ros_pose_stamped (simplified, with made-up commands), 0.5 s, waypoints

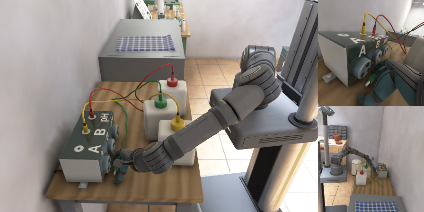R 578 207 8, 56 2 -83, 4 -100 0, 43, tips 13 1 99, 13 77 100, 5 37 62. Base. Camera 522 714 591, -13 -81 -57, -99 15 1
pose: {position: {x: 0.5776, y: 0.2073, z: 0.0075}, orientation: {x: -0.956, y: -0.018, z: -0.293, w: 0.005}}
gripper: {position: 0.0430}
thumb: {thumb_x: 0.0134, thumb_y: 0.0013, thumb_z: 0.0992}
index: {index_x: 0.0131, index_y: 0.0772, index_z: 0.1004}
middle: {middle_x: 0.0054, middle_y: 0.0365, middle_z: 0.0623}
base: {forward: 0.0000, left: 0.0000, turn_left: 0.000}

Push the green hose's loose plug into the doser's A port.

pose: {position: {x: 0.5414, y: 0.2283, z: 0.0046}, orientation: {x: -0.956, y: -0.018, z: -0.293, w: 0.005}}
gripper: {position: 0.0428}
thumb: {thumb_x: 0.0114, thumb_y: 0.0014, thumb_z: 0.1001}
index: {index_x: 0.0126, index_y: 0.0769, index_z: 0.1000}
middle: {middle_x: 0.0054, middle_y: 0.0366, middle_z: 0.0619}
